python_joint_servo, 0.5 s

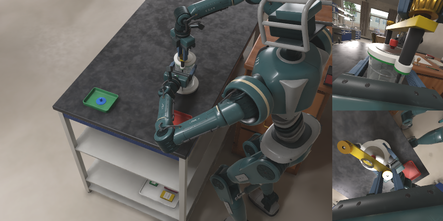R joints 127 -14 -125 63 -36 76 157, 459 104 253, -1 -1 -100, -99 15 1, 25. L joints 49 51 -74 100 -1 25 -119, 490 53 148, 33 -94 1, -94 -33 0, 89. Torso joints 396. Base. Camera -423 1081 1415, 47 -46 -76, -72 -69 -3
right.servo_j([2.213, -0.245, -2.175, 1.100, -0.634, 1.330, 2.738])
right.gripper.move(0.025)
left.servo_j([0.849, 0.882, -1.283, 1.741, -0.013, 0.439, -2.083])
left.gripper.move(0.089)
torso.move(0.396)
base.move(0.000, 0.000, 0.000)

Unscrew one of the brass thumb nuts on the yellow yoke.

right.servo_j([2.161, -0.213, -2.083, 1.103, -0.753, 1.370, 2.246])
right.gripper.move(0.016)
left.servo_j([0.849, 0.885, -1.282, 1.744, -0.013, 0.438, -2.083])
left.gripper.move(0.080)
